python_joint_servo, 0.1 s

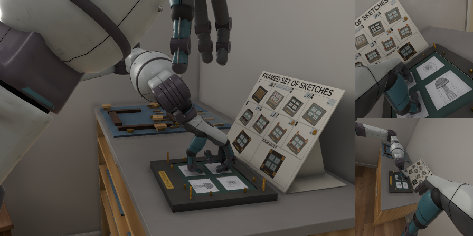R joints 142 93 -54 100 122 -107 -21, 438 -569 380, 0 0 -100, 71 71 0, 119, tips 21 -14 152, 30 130 154, 6 130 155. L joints 136 15 -99 110 62 -79 89, 670 -175 17, -4 2 -100, -98 18 5, 19, tips 24 -30 133, 25 -86 136, 8 -54 93. Torso joints 277. Base. Camera 191 -1079 427, 38 89 -24, 92 -39 0
right.servo_j([2.478, 1.626, -0.941, 1.750, 2.122, -1.871, -0.365])
right.gripper.move(0.119)
right.move_thumb(0.021, -0.014, 0.152)
right.move_index(0.030, 0.130, 0.154)
right.move_middle(0.006, 0.130, 0.155)
left.servo_j([2.376, 0.262, -1.723, 1.925, 1.083, -1.386, 1.560])
left.gripper.move(0.019)
left.move_thumb(0.024, -0.030, 0.133)
left.move_index(0.025, -0.086, 0.136)
left.move_middle(0.008, -0.054, 0.093)
torso.move(0.277)
base.move(0.000, 0.000, 0.000)

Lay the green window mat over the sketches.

right.servo_j([2.472, 1.634, -0.948, 1.758, 2.124, -1.862, -0.370])
left.servo_j([2.399, 0.264, -1.703, 1.922, 1.118, -1.397, 1.543])
left.gripper.move(0.020)
left.move_middle(0.008, -0.054, 0.092)
torso.move(0.281)
